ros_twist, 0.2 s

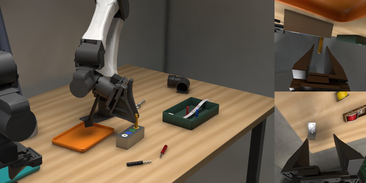R 399 -297 127, -2 2 -100, 5 100 2, 75. L 256 235 66, 78 46 -42, -50 87 2, 34. Camera 1163 -657 607, -67 67 -34, 70 71 2

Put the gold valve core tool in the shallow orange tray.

right_twist: {linear: {x: 0.000, y: 0.000, z: 0.000}, angular: {x: 0.00, y: 0.00, z: 0.00}}
right_gripper: {position: 0.075}
left_twist: {linear: {x: 0.004, y: 0.001, z: -0.010}, angular: {x: 0.00, y: 0.00, z: 0.00}}
left_gripper: {position: 0.034}
